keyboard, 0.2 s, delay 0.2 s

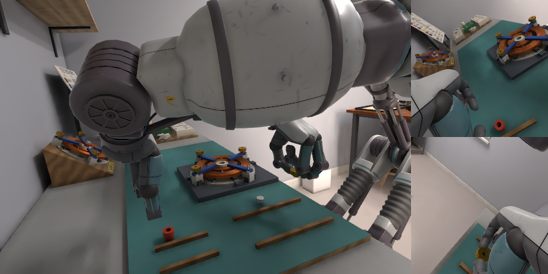R 184 232 480, 0 100 0, 51 0 -86, 9, tips 24 37 133, 27 77 135, 9 55 80. L -121 224 384, 0 100 0, 34 0 -94, 17, tips 24 -32 133, 26 -85 135, 9 -54 93. Base. Camera 313, -2 25 97, 100 9 0

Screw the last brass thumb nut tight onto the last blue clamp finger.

R> a9 r3 w12 q17 x9 L> x1
